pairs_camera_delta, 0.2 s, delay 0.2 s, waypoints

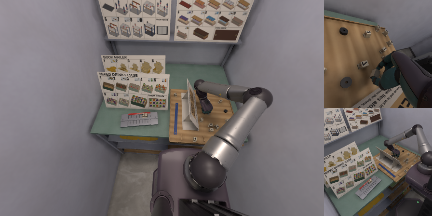R 334 26 915, 0 54 84, 61 67 -43, 8, tips 15 31 124, 15 64 125, 7 44 66, -9 40 58, -21 39 53. Base. Head 3 57. Camera 842, 0 -54 -84

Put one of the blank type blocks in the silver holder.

position x=+0 y=-10 z=-15 rotation rx=+0.0 ry=+0.0 rz=+0.0 grip=-8 thumb thumb_x=+2 thumb_y=+18 thumb_z=-6 index index_x=+3 index_y=-17 index_z=-6 middle middle_x=+0 middle_y=+1 middle_z=-4 ring ring_x=+0 ring_y=+0 ring_z=-1 little little_x=+0 little_y=+2 little_z=-2 | base forward=+0 left=+0 turn_left=+0.0
